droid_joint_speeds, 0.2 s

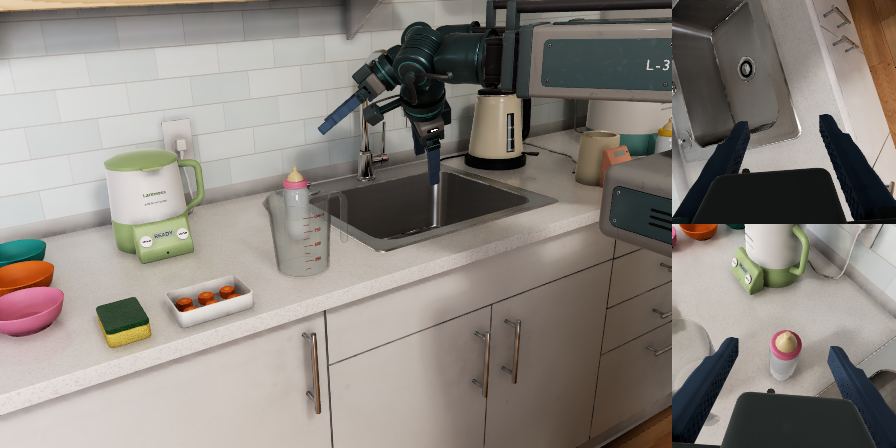R joints -29 144 144 26 -44 -34, 765 317 1158, 48 62 -62, 79 -61 0, 80. L joints 27 3 9 35 -78 -139, 523 259 1115, 43 -41 -80, -82 20 -54, 62. Torso joints 818. Camera -271 901 1386, 81 -46 -35, -51 -86 -4

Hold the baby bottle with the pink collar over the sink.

[0.00, 0.000, 0.000, 0.00, 0.00, 0.00, 0.00, 0.00, 0.000, 0.000, 0.00, 0.00, 0.00, 0.23, -0.100]
